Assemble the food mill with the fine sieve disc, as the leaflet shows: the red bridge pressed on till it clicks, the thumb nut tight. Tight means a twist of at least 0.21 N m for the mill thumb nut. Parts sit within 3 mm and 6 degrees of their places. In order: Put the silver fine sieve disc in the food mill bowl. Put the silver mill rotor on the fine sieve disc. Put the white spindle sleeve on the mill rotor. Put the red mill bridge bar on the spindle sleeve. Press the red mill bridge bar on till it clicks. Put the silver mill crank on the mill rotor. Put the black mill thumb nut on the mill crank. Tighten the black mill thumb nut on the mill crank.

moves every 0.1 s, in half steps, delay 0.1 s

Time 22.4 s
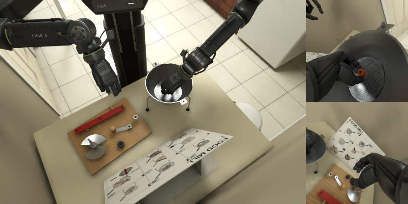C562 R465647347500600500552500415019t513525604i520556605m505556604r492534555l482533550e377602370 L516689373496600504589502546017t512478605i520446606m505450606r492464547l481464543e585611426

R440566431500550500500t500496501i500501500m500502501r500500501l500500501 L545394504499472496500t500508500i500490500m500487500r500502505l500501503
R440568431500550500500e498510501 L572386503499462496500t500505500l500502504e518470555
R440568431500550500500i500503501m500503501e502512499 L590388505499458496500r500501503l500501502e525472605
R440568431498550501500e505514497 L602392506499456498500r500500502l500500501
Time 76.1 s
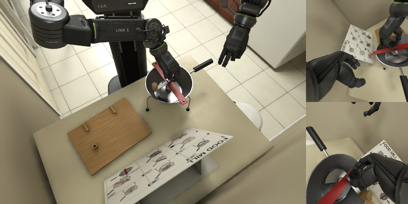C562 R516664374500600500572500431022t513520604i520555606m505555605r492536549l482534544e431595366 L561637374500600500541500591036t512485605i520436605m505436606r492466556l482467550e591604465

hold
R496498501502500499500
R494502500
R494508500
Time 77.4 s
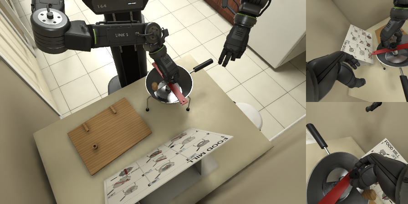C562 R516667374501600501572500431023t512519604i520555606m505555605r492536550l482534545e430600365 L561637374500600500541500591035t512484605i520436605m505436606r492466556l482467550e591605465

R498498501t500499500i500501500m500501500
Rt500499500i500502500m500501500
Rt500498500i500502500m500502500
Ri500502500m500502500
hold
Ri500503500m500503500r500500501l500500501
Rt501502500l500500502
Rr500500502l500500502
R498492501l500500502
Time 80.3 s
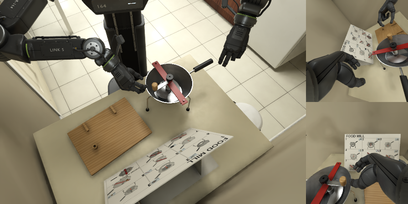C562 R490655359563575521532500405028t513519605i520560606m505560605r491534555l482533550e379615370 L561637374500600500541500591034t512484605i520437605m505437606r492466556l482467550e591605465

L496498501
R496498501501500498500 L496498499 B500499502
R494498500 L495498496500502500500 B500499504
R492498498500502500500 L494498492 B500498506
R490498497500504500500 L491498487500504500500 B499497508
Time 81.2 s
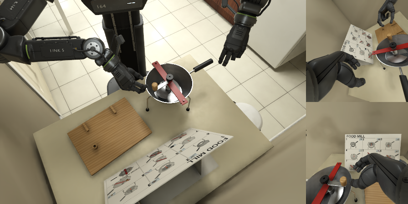C562 R490655360563575522533500406028t513519605i520560606m505560605r491534555l482533550e380615367 L561637375500600500540500592034t512484605i520437605m505437606r492466556l482467550e589603467

R479500492500508500500 L485498471500508500500 B499495518
R479500492500510500500 L484498468500510500500 B499494519
R477500492500510500500 L483498466500510500500 B498493520
R476498491500512500500 L481498464500510500500 B498493521
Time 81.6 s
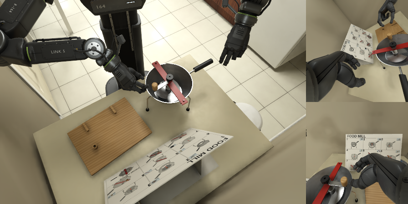C562 R491655360563575522534500406028t513519605i520560606m505560605r491534555l482533550e380616365 L562637375500600500540500592034t512484605i520437605m505437606r492466556l482467550e588602468

R474498491500512500500 L480498461498512499500 B498493523
R476498491500512500500 L480498459498512499500 B499492524
R476500489500512500500 L481498457498512499500 B499492524
R475500487500512500500 L479498455500512500500 B498492524
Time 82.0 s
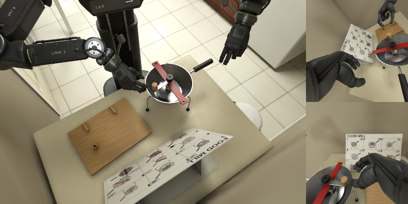C562 R491655360563575523534500406028t513519605i520560606m505560605r491534555l482533550e381616362 L562637376500600500540500592034t512484605i520437605m505437606r492466556l482467550e585599469

R473500486500512500500 L478498454500512500500 B498492525
R472498490500512500500 L477498456500512500500 B498492526
R472498490500512500500e479496507 L477498456498512499500 B498492526
R472500488500514500500e482494505 L479498455498512499500 B498492525
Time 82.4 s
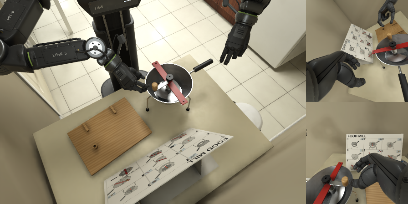C562 R491655360563575523534500406028t513519605i520560606m505560605r491534555l482533550e382617357 L562637376500600500539500592034t512484605i520437605m505437606r492466556l482467550e582597470

R473500486498514499500 L479498455498514499500 B499492524
R473500486498512499500 L479498455500512500500 B499492524
R475498487500512500500 L481498457500512500500 B498492524
R476498489500512500500 L480498459500512500500 B498493523
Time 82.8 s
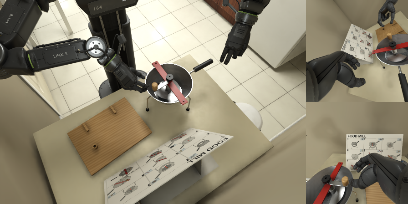C562 R492655360563575523534500406028t513519605i520560606m505560605r491534555l482533550e383616353 L563637376500600500539500592034t512484605i520437605m505437606r492466556l482467550e578596471

R476498491500512500500 L481498464498512499500 B499494521
R477498492500510500500 L483498464498510499500 B499494520
R480500490500510500500 L485500465498510499500 B498494519
R480500490500510500500 L484500467500508500500 B498494517
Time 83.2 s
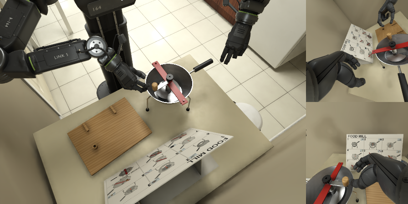C562 R492655360563575523534500406028t513519605i520560606m505560605r491534555l482533550e384617349 L563637376500600500539500592034t512484605i520437605m505437606r492466556l482467550e575595471

R481500493500508500500 L485498473500508500500 B499495516
R483498495500506500500 L486498475500508500500 B499495514
R487500494500506500500 L489498478 B499496512
R488498497500506500500 L491498481500506500500 B499497510
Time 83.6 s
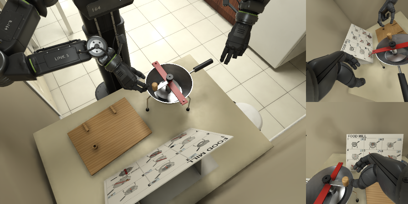C562 R492655360563575523534500406028t513519605i520560606m505560605r491534555l482533550e385617347 L563637376500600500539500592034t512484605i520437605m505437606r492466556l482467550e572595471

R488498497 L492498485 B500498508
R492498498500504500500 L493498490499504498500 B500498506
L494500492 B500498504
R496500499
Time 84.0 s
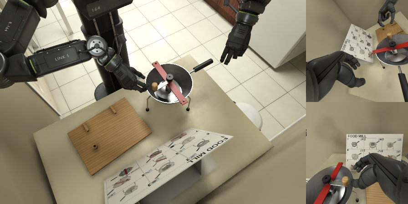C562 R492655360563575523534500406028t513519605i520560606m505560605r491534555l482533550e386617346 L563637376500600500539500592034t512484605i520437605m505437606r492466556l482467550e570595470

L496498499500500500500
hold
hold
hold
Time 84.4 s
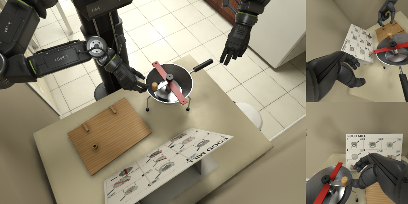C562 R491655360563575523534500406028t513519605i520560606m505560605r491534555l482533550e386617345 L562637375500600500539500592034t512484605i520437605m505437606r492466556l482467550e570595470

R508518508 L477508502500492500500
R521536514 L450518501500482500500
R536556520500502500500 L419530500500470500500
R545564523 L397538498500462500500
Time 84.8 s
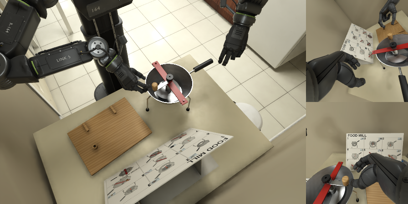C562 R493657361563575522534500406028t513519605i520560606m505560605r491534555l482533550e387619345 L560638375500600500536500593034t512484605i520437605m505437606r492466556l482467550e570595470

R542558520 L382542498498456499500
R533544515e545530502 L374546498498454499500
R520526510 L372548497498452501500
L372548497499452502500
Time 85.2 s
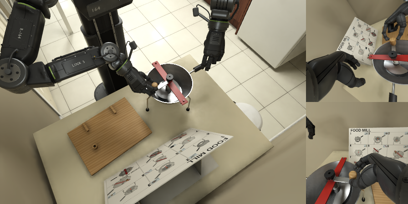C562 R500666364563575522533500406028t513519605i520560606m505560605r491534555l482533550e396626346 L543645375501600501515499599034t512484605i520437605m505437606r492466556l482467550e570594468

L374552496499452502500e484512408
L382560498498452501500e475520395
L407570497498458501500e473532403
L436578499498466501500e476544423
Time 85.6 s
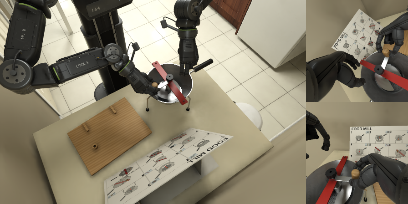C562 R501668364563575522533500406028t513519605i520560606m505560605r491534555l482533550e398627346 L524654374501600501489499599034t512484605i520437605m505437606r492466556l482467550e568595455

L465570500498478501500
L482554503
L493532504
L497516503500498500500
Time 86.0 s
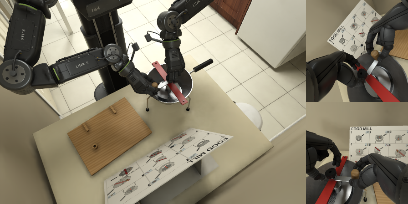C562 R501668364563575522533500406028t513519605i520560606m505560605r491534555l482533550e398627346 L516665374500600500474500597034t512484605i520437605m505437606r492466556l482467550e565601446

hold
hold
hold
hold
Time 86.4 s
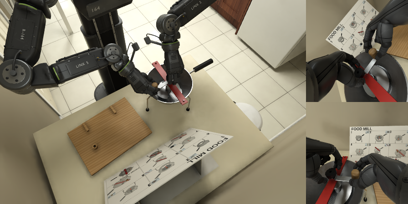C562 R501668364563575522533500406028t513519605i520560606m505560605r491534555l482533550e398627346 L516667374500600500473500596034t512484605i520437605m505437606r492466556l482467550e564603445

hold
hold
R499498502 L501500502
hold
L501500502
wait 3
Le503512505
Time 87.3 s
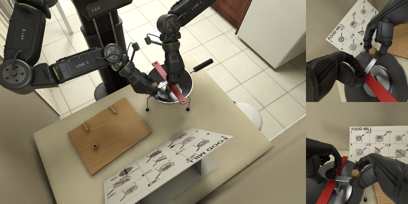C562 R501668364563575522533500406028t513519605i520560606m505560605r491534555l482533550e398627346 L516667374500600500473500596034t512484605i520437605m505437606r492466556l482467550e565603445

Le503544511
Le505570520
Le500590523
Le495596524
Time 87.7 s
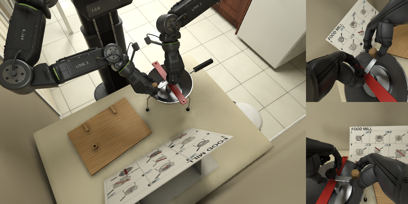C562 R501668364563575522533500406028t513519605i520560606m505560605r491534555l482533550e398627346 L516667374500600500473500596034t512484605i520437605m505437606r492466556l482467550e565608447

Le489600524
Le484596520
hold
hold
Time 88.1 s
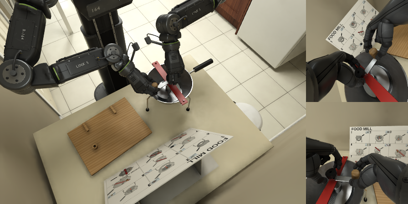C562 R501668364563575522533500406028t513519605i520560606m505560605r491534555l482533550e398627346 L516667374500600500473500596034t512484605i520437605m505437606r492466556l482467550e564623450

Le496518505
hold
hold
L499498502
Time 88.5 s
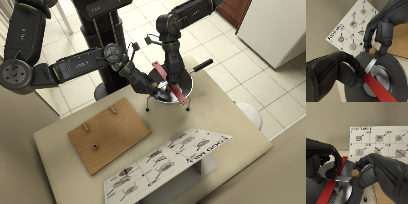C562 R501668364563575522533500406028t513519605i520560606m505560605r491534555l482533550e398627346 L516667374500600500473500596034t512484605i520437605m505437606r492466556l482467550e563628451

Lt500498500m500502500
L499498502500502500500t500495500i500506500m500506500
L499498502500504500500t500495500i500510500e504490501
L498498501500508500500t500495500i500507501m500506500e506482500
L498500501500510500500t500499500i500505500m500506500e508476500
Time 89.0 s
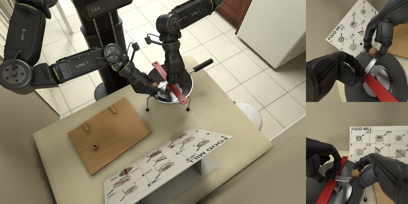C562 R501668364563575522533500406028t513519605i520560606m505560605r491534555l482533550e398627346 L516667374500600500474500597026t512481605i520442605m505442606r492466556l482467550e563627452

L499500502500510500500t500495499i500501499m500502499e508478502
L499500502500510500500t501489497i499504498m500503498r500500498l500499499e508478502
L499500502500514500500t501483495i499506498m500504497l500500498e507484506
L499498502500522500500t501488497i499506499m500504499r500500497l501500498
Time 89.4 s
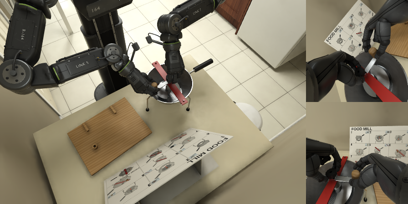C562 R501668364563575522533500406028t513519605i520560606m505560605r491534555l482533550e398627346 L516667374500600500480500598021t513479604i520444605m505445605r492466555l482467549e564623452

L499498502500550500500t501491498m500503499l501500498
L498498501500584500500r500500498l501500498
L498498501500614500500t500490498i499507498r500500498l500500498
L499498502499628502500t500488497i499508498m500504499r500500498l500500498
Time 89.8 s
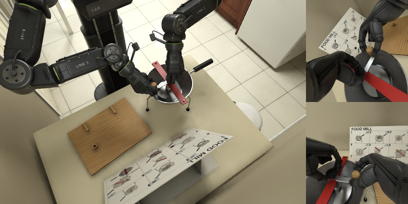C562 R501668364563575522533500406028t513519605i520560606m505560605r491534555l482533550e398627346 L516667374501600501509499600021t514478604i520443606m505445605r492466552l483467547e566620456

L502498501497634503500t499487496m500505498r500500498l500500498
L500498500497636503500i499509497r500500498
L500496500497638503500r500500498l500499498
L498496501499638504500e474504428
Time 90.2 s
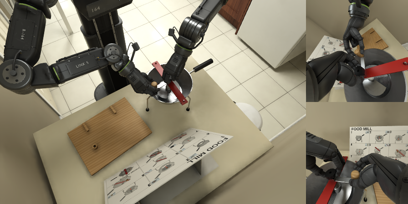C562 R501668364563575522533500406029t513519605i520560606m505560605r491534555l482533550e398627346 L516667374501600501566498575020t513477604i520443605m505445605r492467550l483467545e567617455

L498498501499640504500r499499498e466488407
L498498501499638504500e460460397
L498496501499610504500e464454413
L499496502499568502500
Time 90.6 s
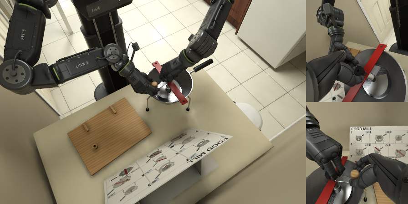C562 R501668364563575522533500406029t513519605i520560606m505560605r491534555l482533550e398627346 L516668374501600500600499510020t512477604i520443605m505445605r492466548l482466543e562616443

Rt499501500 Lt501490497r500499499l500499499
L501496504t501493499i499507499m500504499
hold
Lt501491498i499508498r500499500
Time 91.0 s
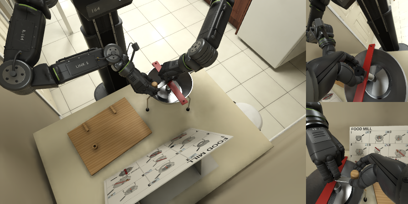C562 R501668364563575522533500406028t512519605i520560606m505560605r491534555l482533550e398627346 L516667374500600499598500480021t512477604i520443605m505445605r491465547l482465543e559612436

Lt501489497m500505498
Lt500494499i499504499m500503499
L499498502500496500500t500499500i500501500m500501500r500501500e500494500
L499498502500474500500t500501500i500499500m500499500e509488513
L501500502501432498500t500502500i500498500m500498500
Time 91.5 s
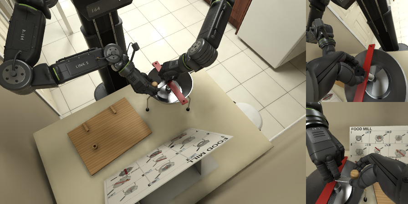C562 R501668364563575522533500406028t512519605i520560606m505560605r491534555l482533550e398627346 L516667374500600500598500481022t512478605i520443605m505444605r492465547l482465542e559611436

Rt501500500 L501500504501394498500t500502500i500498500m500497500
L501500504500368500500t500503500i500497500e541468584
L499498504498362501500t500502500i500498500m500498500
L498496501497368503500
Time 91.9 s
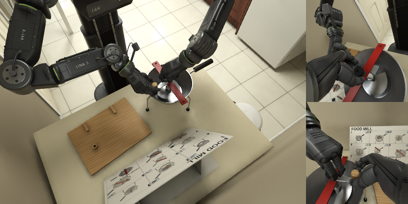C562 R501668364563575522533500406028t513519605i520560606m505560605r491534555l482533550e398627346 L516668374502600501597498526027t512481605i520440606m505441605r492465547l482465542e564608445

L496496501497376503500e512440532
L495496503497382503500
L493496502497382503500r500500501l500500501
L493496502495376503500i500501500r500501503l501502502e500526494
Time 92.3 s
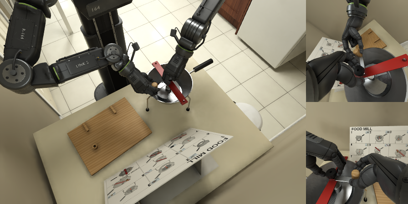C562 R501668364563575522533500406028t513519605i520560606m505560605r491534555l482533550e398626346 L516668374502600502550497586029t512482605i520439606m505440605r492465547l482465542e567599452

L496494499494366500500l500501503e490534468
L499494498494378500500m501499500r500501505l501502504
L499492496494414498500r500500504l500501505
Lr500500503
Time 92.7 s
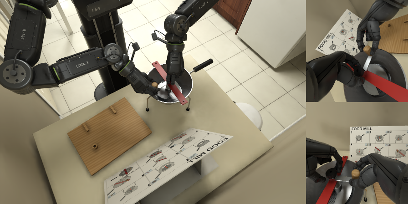C562 R501668364563575522533500406028t513519605i520560606m505560605r491534555l482533550e398627345 L516668374499600501485499599029t512482605i520439606m505440605r492467552l482467546e565604448

Lr500500502
Lr500500502l500500501
hold
Lt501497500i500503500m500502500
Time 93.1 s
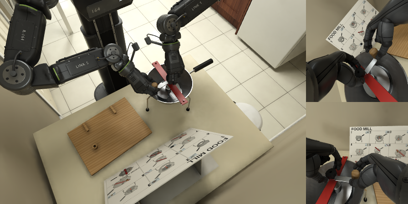C562 R501668364563575522533500406028t513519605i520560606m505560605r491534555l482533550e398627345 L516667374500600500473500596030t512482605i520439606m506439605r492467554l482468549e565605446

L499500502500502500500t501495500i500506500m500505500
L499500504500506500500t500495500i500506500m500505500
L499500504500508500500t501500500i500505500m500505500
L499500502500510500500t500496499i499503499m500501499
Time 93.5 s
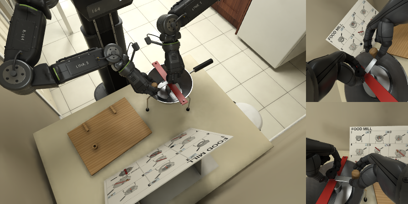C562 R501668364563575522533500406028t513519605i520560606m505560605r491534555l482533550e398627345 L516667374500600500474500597024t512480605i520443606m505443605r492466555l482468550e565605446

L499500502500516500500t501490497i499505498m500503498r500500499l500499499
L499500502500526500500t501484496i499507498m500504498r500500497l501500498
L499498502500558500500t501484496i499508498m499505498
L499500504500592500500i499509497l501500498e510462532
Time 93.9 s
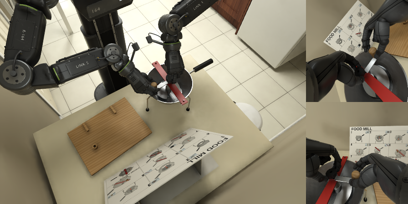C562 R501668364563575522533500406028t513519605i520560606m505560605r491534555l482533550e398627345 L516667374500600500482500598021t513478604i520443605m506445604r492466554l482467549e565605448

L499500504500614500500i498510497m500506498r500500498l501500498
L499498502499620502500r500500498e500450508
L502498501498616501500r500500498l500500498
Rt499501500 L501498498497614503500
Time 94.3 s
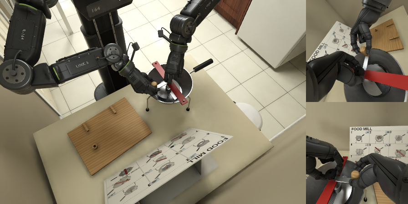C562 R501668364563575522533500406029t513519605i520560606m505560605r491534555l482533550e398627346 L516668375501600502535498594020t513477604i520443605m505445604r492467551l483467546e567598452

R499498502 L500498500497616503500t500487496r500500498l500500498
L498498501499624504500
L498498501499634504500e476556439
Rt499501499 L497498503501638504500r500499499l500499499
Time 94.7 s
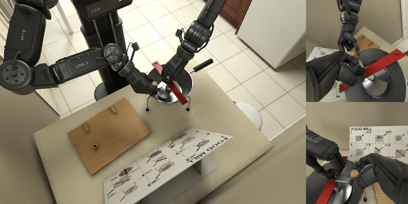C562 R501668364563575522533500406029t513519605i520560606m505560605r491534555l482533550e398627345 L516667374502600501588498548020t514477604i520443605m506445604r492467549l483467544e565604447

L497498503501632504500e455522410
L497498503501596504500
Rt500501500
Lr499499499l500499500
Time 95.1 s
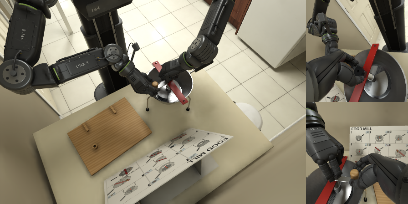C562 R501668364563575522533500406028t512519604i520560606m505560605r491534555l482533550e398627346 L516667374500600500599500489020t513477604i520443605m505445605r492466548l482466543e560607437

hold
hold
hold
Rt501500500 L499498502500498500500t500489497i499508498m500505498r500499499
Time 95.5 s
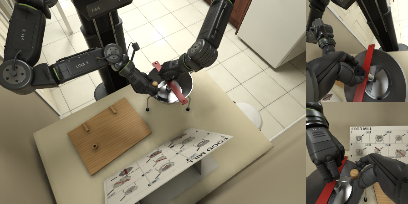C562 R501668364563575522533500406028t512519604i520560606m505560605r491534555l482533550e398627346 L516667374500600500598500480021t512478604i520443605m505445605r491465548l482465543e559607435

L499498502500488500500t500496499i500503499m500502499
L499500504500450500500t500501500i500499500m500499500r500501500e519490530
L501500504499408498500t500501500i500499500m500499500r500501500
L501498504499374498500t500502500i500498500m500498500
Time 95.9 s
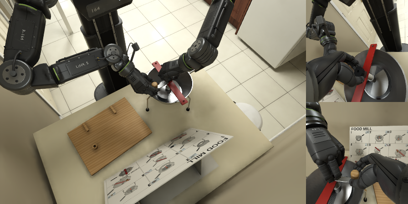C562 R501668364563575522533500406028t513519604i520560606m505560605r491534555l482533550e398627346 L516668374500600500600500493023t512479604i520442605m505444605r491465547l482465543e560607437

L501498504498360499500t500502500i500498500m500498500e533450574
L499496502497366503500
L498496501496378505500
L495496503496388505500i499500500e504452522
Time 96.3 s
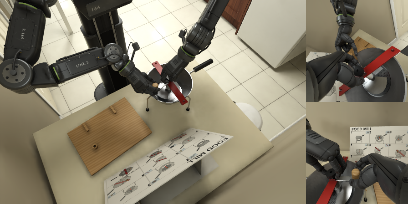C562 R501668364563575522533500406028t513519604i520560606m505560605r491534555l482533550e398626346 L517668374503600501579497561028t512481604i520439606m506441605r491465547l482465543e565600448

L493496504497390503500e505498518
L493496502498388501500
L496496499496376501500
L499494498494366500500e489550464
